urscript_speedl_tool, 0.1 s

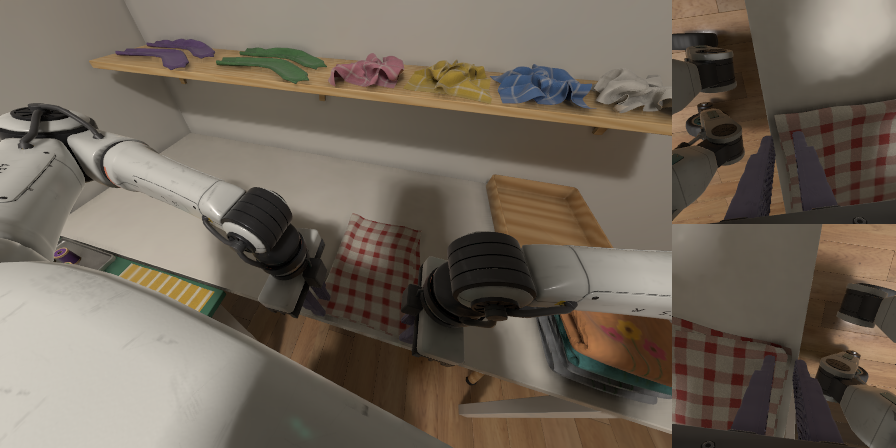R 136 448 125, -3 100 8, -29 7 -96, 21. L -30 448 174, 23 97 0, 28 -7 96, 21. Base. Head 24 49. Camera 1280, 0 76 65, 100 0 0

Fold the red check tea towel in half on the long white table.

speedl(in_tool([0.000, 0.000, 0.000, 0.00, 0.00, 0.00]), a=5) # right
rq_move(214) # right
speedl(in_tool([0.000, 0.000, 0.000, 0.00, 0.00, 0.00]), a=5) # left
rq_move(213) # left
set_base([0.000, 0.000, 0.00])
set_head([0.00, 0.00])
